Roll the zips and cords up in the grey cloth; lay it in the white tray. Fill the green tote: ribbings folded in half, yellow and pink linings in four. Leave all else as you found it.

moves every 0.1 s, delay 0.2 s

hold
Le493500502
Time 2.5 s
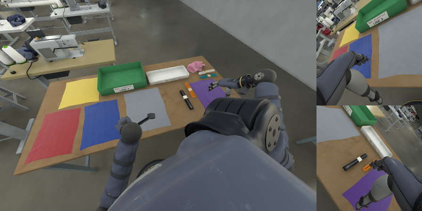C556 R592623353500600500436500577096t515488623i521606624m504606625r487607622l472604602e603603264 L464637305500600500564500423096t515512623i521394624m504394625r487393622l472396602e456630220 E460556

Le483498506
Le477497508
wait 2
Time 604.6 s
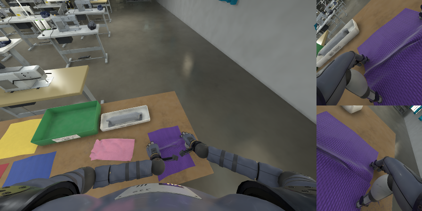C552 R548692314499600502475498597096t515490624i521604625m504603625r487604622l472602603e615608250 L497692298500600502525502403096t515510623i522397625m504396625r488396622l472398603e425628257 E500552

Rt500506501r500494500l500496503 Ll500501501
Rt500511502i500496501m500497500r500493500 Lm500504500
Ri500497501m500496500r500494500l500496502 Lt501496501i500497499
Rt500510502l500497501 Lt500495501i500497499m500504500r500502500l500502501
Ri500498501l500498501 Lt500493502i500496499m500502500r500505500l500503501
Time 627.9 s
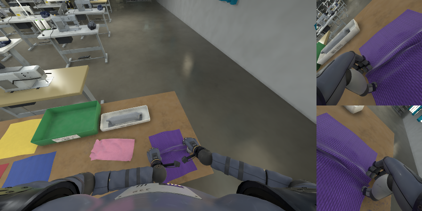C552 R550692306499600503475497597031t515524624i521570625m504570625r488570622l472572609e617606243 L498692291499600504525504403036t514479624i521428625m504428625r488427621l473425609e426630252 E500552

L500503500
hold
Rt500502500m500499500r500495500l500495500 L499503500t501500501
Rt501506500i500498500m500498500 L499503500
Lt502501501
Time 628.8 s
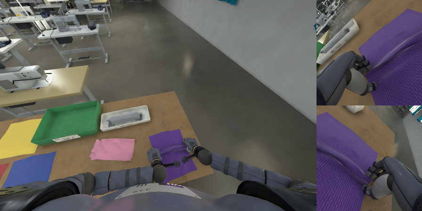C552 R550692307499600504475496597025t515528624i521568625m504568625r488565622l472567609e617607244 L498692292499600503525503403035t514478624i521428625m504428625r488427621l473425609e426630252 E500552

Rt500499500r499500500l501500500 Lt501495499i500502500m500501500r500506500l500505500
Rt500498500i500501500m500501500r500503500l500504500 Lt502489498i500505499m500502499
R501504501r500505500l500505500 Lt502485497i500507499m500503499
Rr500501500l500501500 Lt502485496i500507498m500504499l500502500
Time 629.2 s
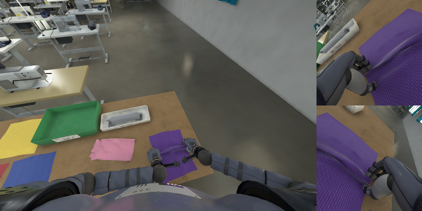C552 R550692307499600504475496597024t515528624i521567625m504567625r487564622l473566609e617607244 L498692291499600503525503403031t515475624i521430625m504429625r488431621l473429609e426630252 E500552

Rt501504500i500498500m500498500r500496500l500496500 Lt501487497i500506499m500504500r500502500l500502500
Rt501510498i500495499m500496499 L500502501t500493499m500504500r500503500l500503500
Rt502517496i500492498m500495499 L500502500t500499500l500503500
Ri500493498 L500503500t499504502i500501501r500503500l500504500
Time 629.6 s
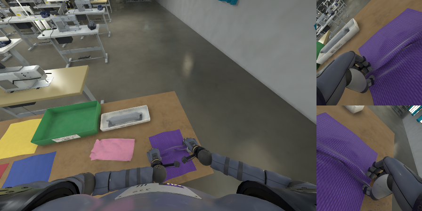C552 R550692307499600504475496597021t515530623i521566625m504566625r488563622l473565609e617607243 L498692292499600504525504403009t516459620i521437623m504433624r488434621l473432609e426630252 E500552

Rt500506499r500499500l500499500 Lt499506502i500500501m500501501r500503500
R500503499t499498501i500499500r500498500l500498500 Lt499506502i500498501m500500501
R500503499t499495502i500501501 Lt500505502r500503500l500502500
Rt499494502i500502501m500500501r500498500l500498500 Lt500505502
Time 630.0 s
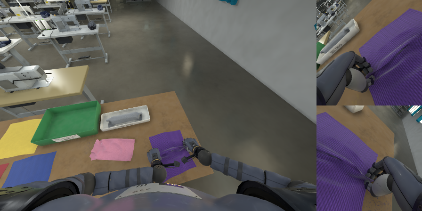C552 R550693307499600504475496597006t516541621i521560623m504563624r488561622l473563609e617607243 L498692292499600504525504403011t516463622i521438624m504435624r488437621l473435609e426630252 E500552

Rt499493502i500502501 Lt500506502i500497501
R501504499r500499500l500499500
R501505499t499493502i500502501l500499500 Lt500507502
Rm500501501
Rt499493502
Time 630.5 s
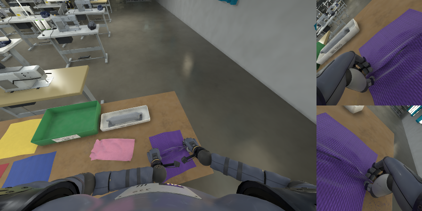C552 R550692307499600505475495597009t516538622i521562624m504562624r488559622l473561609e617607243 L498692292499600504525504403013t515464622i521437624m504435624r488439621l473437609e426630252 E500552

Lm500500501
R501504499r500501500l500501500 Lt500507502r500498500l499499500
Rt499492503i500503501r500503500l500503500 L500503499i500497501m500499501r500497500l500497500
Rt500497501i500501500r500499500l500499500 Lt500502501i500499500r499500500l499500500
R501505498t500502500i500498500m500499500 Lt500499500i500501500m500501500l500501500
Rt501504499i500496499m500498499 Lr500502500
R501504498 Lt500498500i500502500
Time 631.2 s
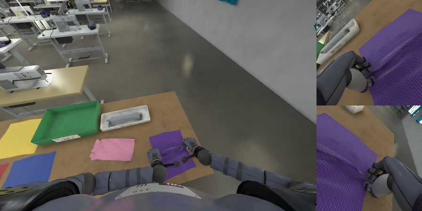C552 R550692307499600504475495597010t515537622i521563625m504562625r488560622l473562609e617607243 L498692292499600504525504403014t516464623i520436625m504435625r487438621l472436609e426630252 E500552

Rt500502500m500499500r500499500 Lt501493498i500504499m500502499l500501500
Rt500499501i500499500 Lt501491497i500506498m500503499
Rt500498501 Lt501493498i500505499r500501500
Rl500499500 Lt500497499i500503500
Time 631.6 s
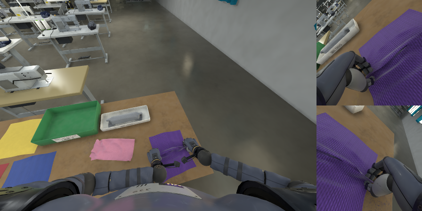C552 R550692307499600504475495597006t515540622i521560624m504561624r488558622l473560609e617607243 L498692292499600504525504403008t516460622i520438624m504436624r488439621l473437609e426630252 E500552

Rt500497501i500500501r500499500 Li500502500l500501500
Rt500496502i500501501 Lt500499500r500501500
Rt500495502m500500501 Lt500500501i500501500m500500501
Rt500497501i500501500r500499500l500499500 Ll500501500
R501502499t500501500i500498499m500498500 L500501500t500496499i500503499m500501500r500501500
R501500499t500503499i500497499m500497499r500499500 L500500500t500494498i500505499m500502500r500502500l500502500
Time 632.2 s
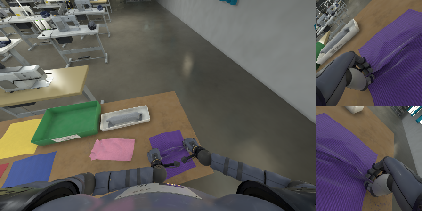C552 R550692307499600504475495597006t515539623i521560625m504561625r488557622l473559609e617607243 L498692292499600504525504403005t516459622i520440624m504438624r488441621l473439609e426630252 E500552

Rt501509497i500494498m500496499 L500499500t501489496i500507498m500504499
R501500499t501513495i500492497m500495498 Lt501489496i500507498
Rt501511496i500493498l500499500 Li500507498m500503499r500501500l500501500
R500500500m500497499 Lt500494497l500501500
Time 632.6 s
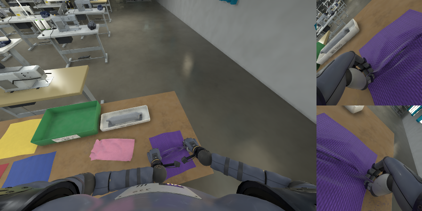C552 R550692306499600504475496597001t516542622i521558624m504559624r488556622l473558609e617607243 L498692291499600504525504403000t517455621i521440624m504441624r488443621l473440609e426630252 E500552

Rt501510496r500499500 Lt500493497i500508498m500502500r500501500
Rt501511496i499492498m500496499 Lt500491496l500501500
R500500500l499499500 L499500500i499509497
Rt501512495i499492497m500495498r500499500 Lt500490496m500502499r500501500l500501500
Rt501513495i499491497r500499500l500498500
Ll500501500
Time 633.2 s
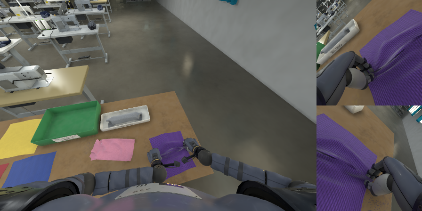C552 R550692306499600504475496597001t516542622i521558625m504558625r488555622l473557609e617607243 L498692291499600504525504403000t517455621i521441625m504443624r488444621l473442609e426630252 E500552

Rr500499500 Lt500490496
Ri500491497m501495498
Rt502513495
Li500510497r500501500
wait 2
R500496500 L500496500m500502500
R500491500 L500491500l500501500
R500485500 L500485501501500500500t500489496
